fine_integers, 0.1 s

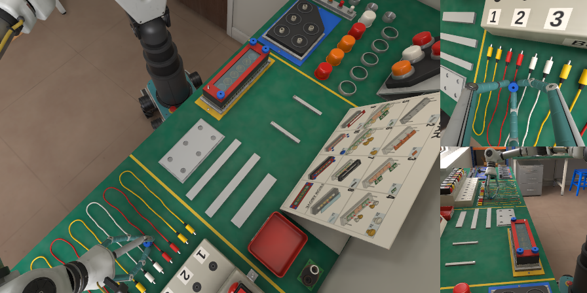R 669 -325 798, -6 43 -90, 7 -90 -44, 21, tips 0 -17 199, 14 8 199, -15 9 199. Base. Camera 756 -139 1483, -31 17 -93, 50 87 -1
66910,-32462,79777,-26896,-1130,616,2079,0,-1700,19932,1363,781,19931,-1524,895,19933,0,0,0

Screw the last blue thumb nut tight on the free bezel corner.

66875,-32454,79764,-26899,-1134,622,481,0,-918,19718,349,254,19650,-560,360,19612,7,8,1
